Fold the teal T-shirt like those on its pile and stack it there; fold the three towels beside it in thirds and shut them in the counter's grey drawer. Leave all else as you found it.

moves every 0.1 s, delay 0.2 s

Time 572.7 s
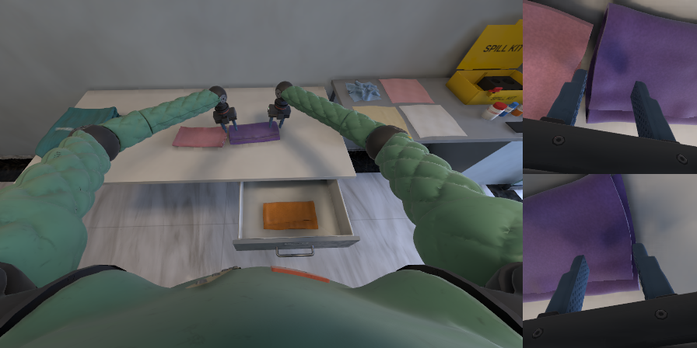C557 R517687450485599499598515510047e597610347 L456687443516599502598484513047e376604339 E500556

hold
hold
hold
R502501499
R503510499
R504517498
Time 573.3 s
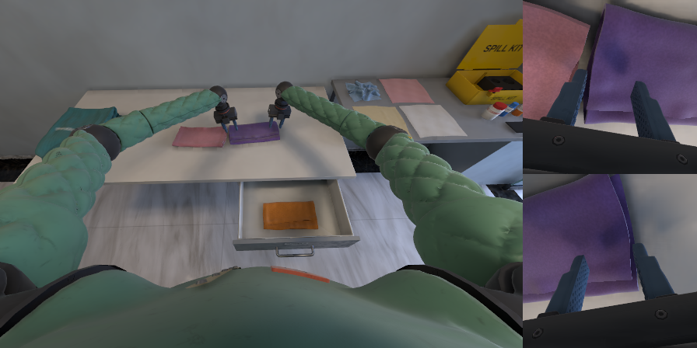C557 R517687450485599499598515510047e597611347 L457687443516599502598484513047e376604340 E500556

R502519498
R501515499
R500509499500500500497
R500503498500500501492
R499501498500500502500
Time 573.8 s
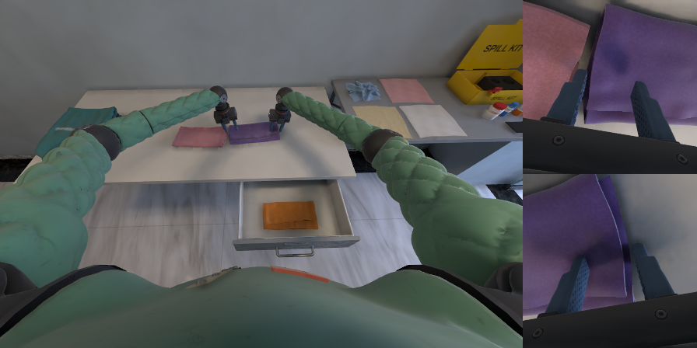C557 R518694450485599499598515510046e595614346 L457687443516599502598484513047e376604340 E500556

R499500498500500502495
R498501498499500503500 L501498499
R498501498499500503494
R497500498500500503500
R497499498500500503493
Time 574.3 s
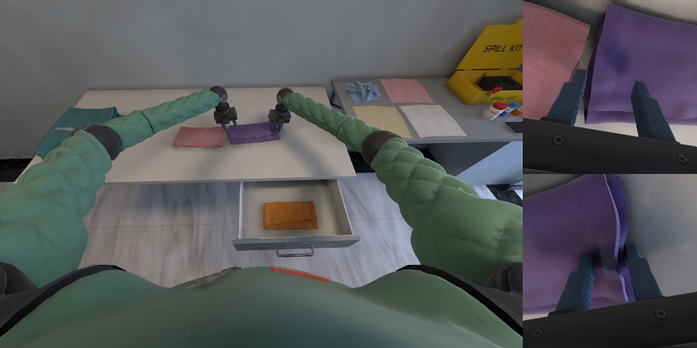C557 R517695450481598498598519510033e595615345 L457687443516599502598484513047e377604340 E500556

R497499498500500503500
R498500498500500503495
R497500498500500503500
R498500498499501503493
R498499498
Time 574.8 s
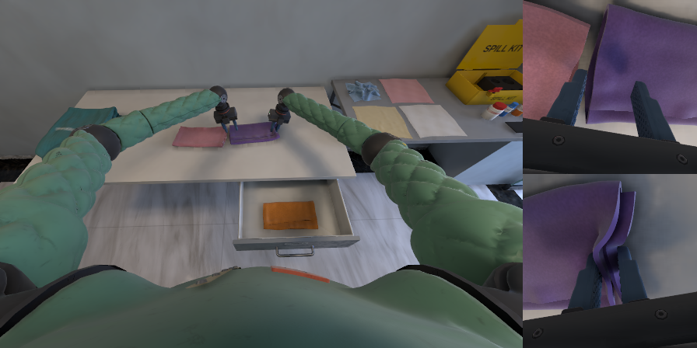C557 R515694450476597498596525510017e595616344 L457687443516599502598484513047e376604340 E500556

R500500498500500501494
hold
R501502499500500500495
R501501499500500500495
hold
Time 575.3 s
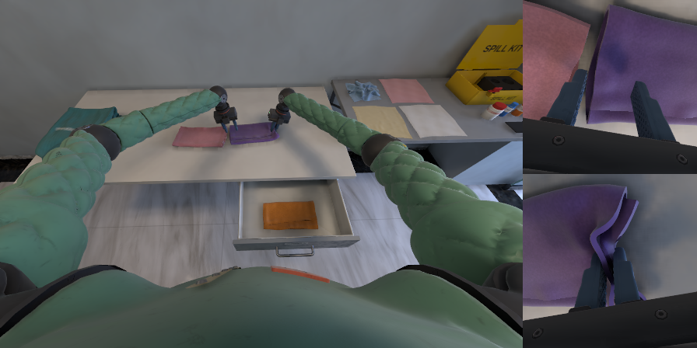C557 R514694450472596497596528509009e595617344 L457687443516599502598484513047e376604340 E500556

hold
R502501499
R504501499
R507501499
R509501499
R510502499
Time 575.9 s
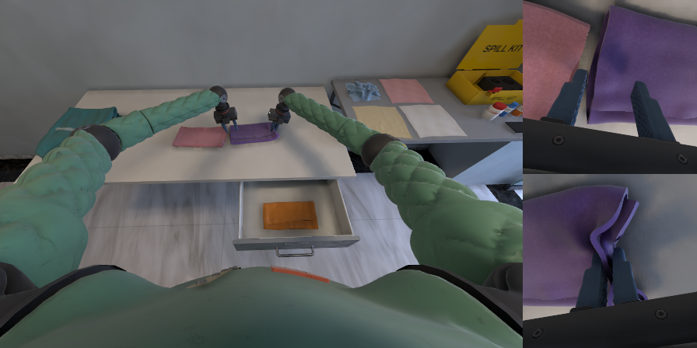C557 R514694450472596497596528509007e595617344 L457687443516599502598484513047e377604340 E500556

R510502499
R510502500
R509503500
R507503499
hold
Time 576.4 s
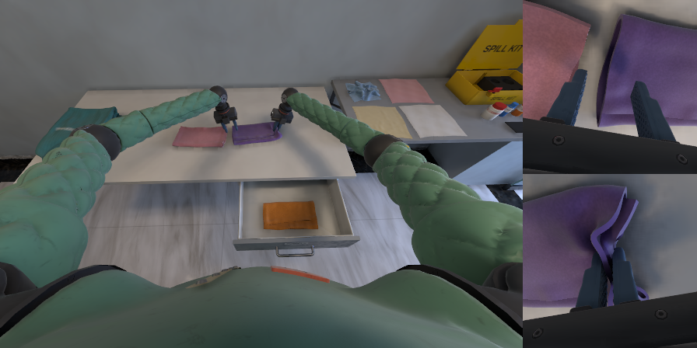C557 R518694450472596497596528509007e597617344 L457687443516599502598484513047e376604340 E500556

hold
hold
L505502498
L516511497500500501500
L522518496
L516520497
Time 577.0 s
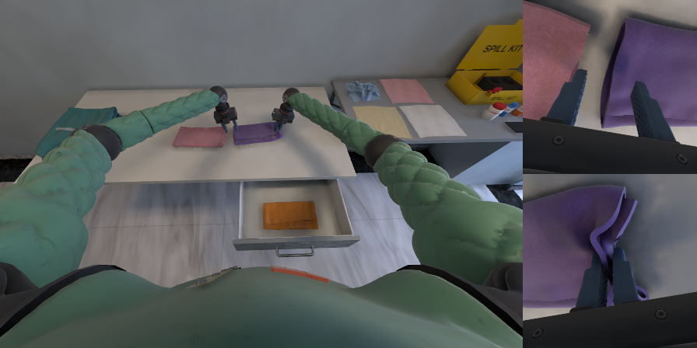C557 R519694451472596497596528509007e598617343 L457687443516599502598484513047e377604340 E500556

L505516499
L500511499
L500505499500500500494
L501504498500500499500
L503502499500500498490
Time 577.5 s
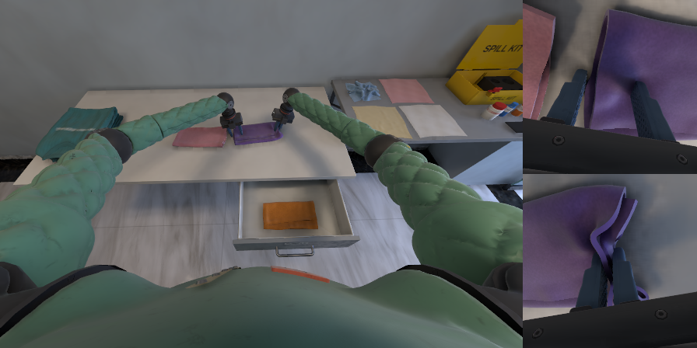C557 R519694451472596497595528509007e598617344 L463695443516599502598484513047e382608341 E500556

L504501499501500497500
L504501499501500497490
L504501499501500497500
L502500499500500497496
L503500499500500497500
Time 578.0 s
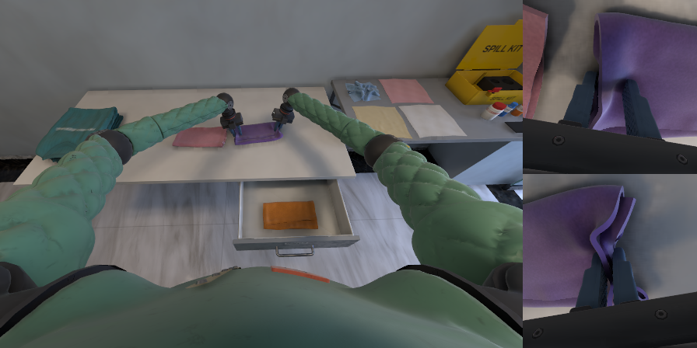C557 R519694451472596497595528509008e597617344 L465695443519598503597481513028e383609341 E500556

L503500499500500497493
L504500499501500497500
L503500499501500497492
hold
L501501499500500499493
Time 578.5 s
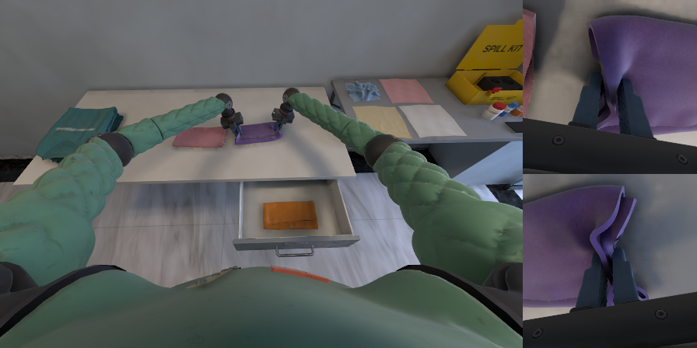C557 R519694451472596497596528509007e598617344 L466694443525597503596475512019e382611340 E500556

hold
L500502499500500500495
L500501499500500500495
L500501499500500500495
hold
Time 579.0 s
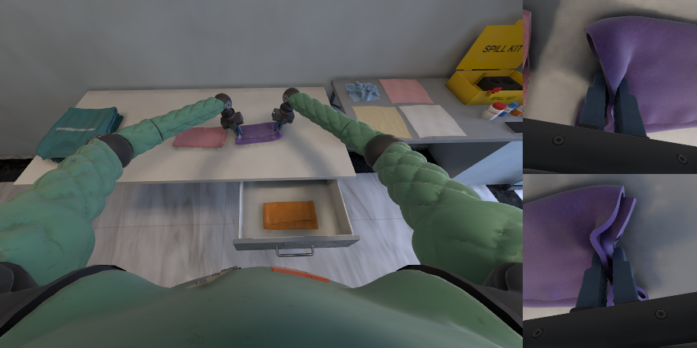C557 R519694451472596497596528509007e597617344 L467694444527596504595472512010e382611340 E500556

L500502499500500501500
L499501499
hold
hold
R502499499 L499498498
R502495499 L499494498
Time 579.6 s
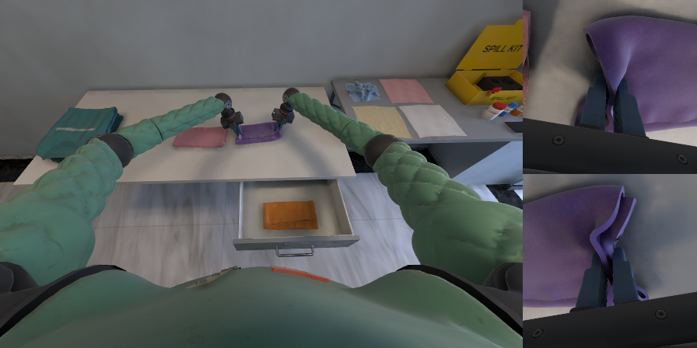C557 R519694451472596497596528509007e597617344 L467693444527596503595472512009e382611340 E500556

R502489499 L498490499
R502484498 L499485499
R503479497 L500479497
R504476494 L501476494
R506475490500501500500 L503475490500501500500
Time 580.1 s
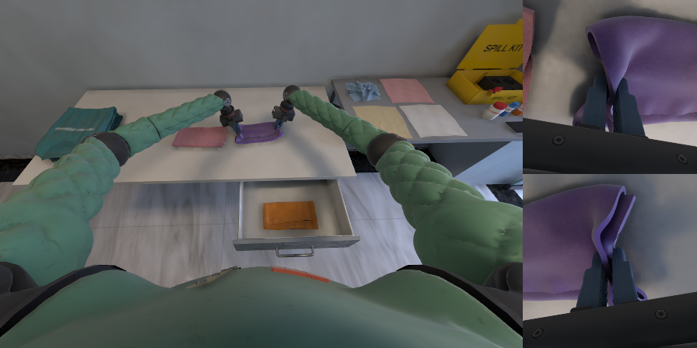C557 R520690450472596497596528509007e599615343 L467689443527596503595473512008e380610338 E500556

R508476486 L505477488
R510479483 L507478485500501500500
R511481481500501500500 L508480483
R512484479e517497494 L509483481500501500500e499496502
R513486477 L510486480
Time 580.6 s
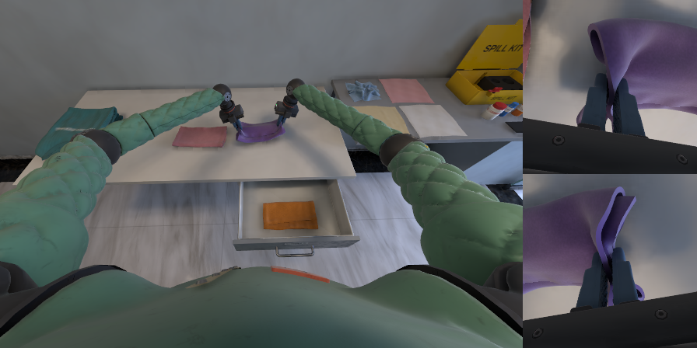C557 R522679445472596498596528508007e608613341 L469679437527596503596473511009e375606338 E500556

R513488477499501500500 L510487478500501500500
R513490476 L510490477
R513492477 L510492478
R512493478500501500500 L509494479
R511495481 L508496481500501500500
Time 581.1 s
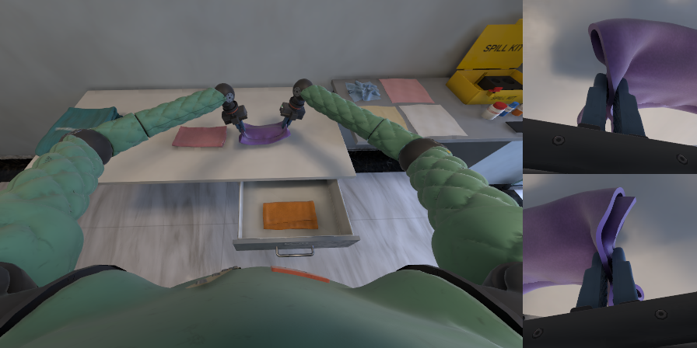C557 R528673434472596498596528507007e621612335 L474673428527596503596473510009e371605336 E500556

R509496483 L507497484
R507498487 L505498487
R505498490 L503498490
L501498494
hold
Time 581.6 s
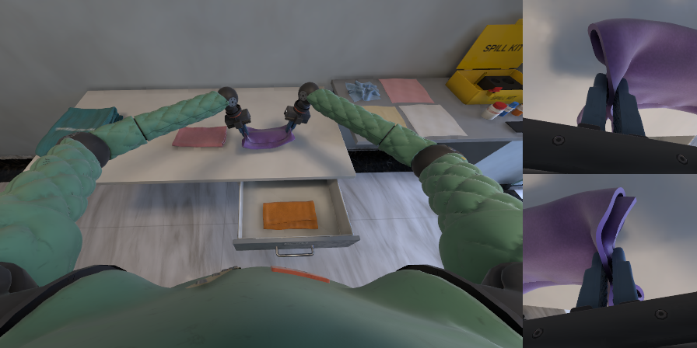C557 R532672426472596498596528506007e629613329 L478672420527596503596472509009e369606335 E500556

hold
hold
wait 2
R504498494 L501499494
R506498489 L503499489e504500503
R507499483500501499500 L505499484500501501500
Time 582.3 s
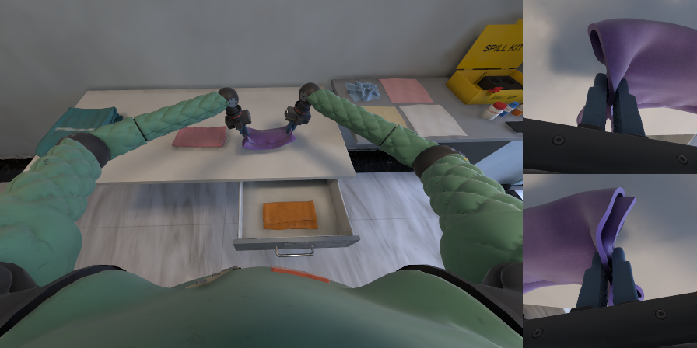C557 R532672425472596498596528506007e630613328 L479672419528596503596472509009e368606334 E500556

R508499479e509500493 L506498481
R511499475500501500500e513499490 L508499476500501500500
R513499471500501500500 L510499471
R513500468 L511500468500501500500
R514501465499501500500 L512501465499502500500
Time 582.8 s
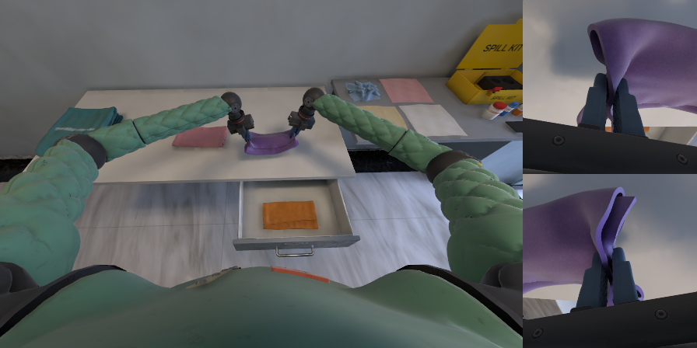C557 R536672415472596499596528505007e637613323 L483672410527596503596473508009e367606333 E500556

R514501463499502500500 L511502465
R514501464 L511502465
R513502464 L511502465500501500500e501506497
R514502464500501499500 L512502465500502500500
R514502463500502499500 L512502465
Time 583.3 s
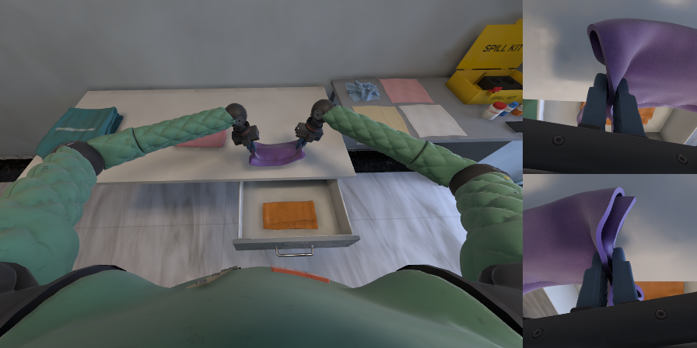C557 R543673398472596499596528503007e648613312 L489673394528596502596472507009e364609330 E500556

R513501463e518495480 L511503464
R513502463499501500500 L511502464500501501500
R513502464499501500500 L511502465500502501500
R513503464 L512503465
R513503464500501499500 L511504465e504508498
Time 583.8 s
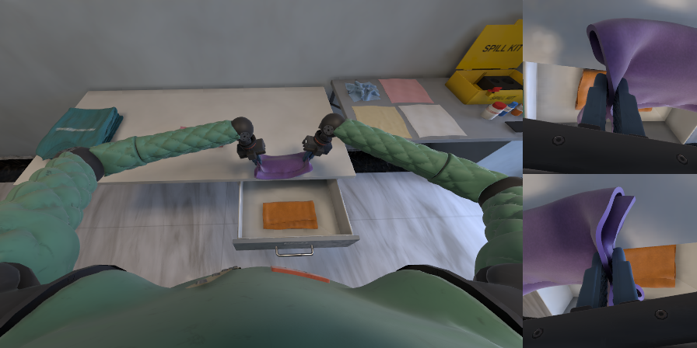C557 R549675381472596500596528502007e659610300 L495675377527596501596473505009e364613328 E500556

R512504463500501499500 L511505464500501500500
R512505464500502500500 L510505466
R512506464 L510506466500502500500
R511507464 L509508466
R509510465499501499500 L507512467
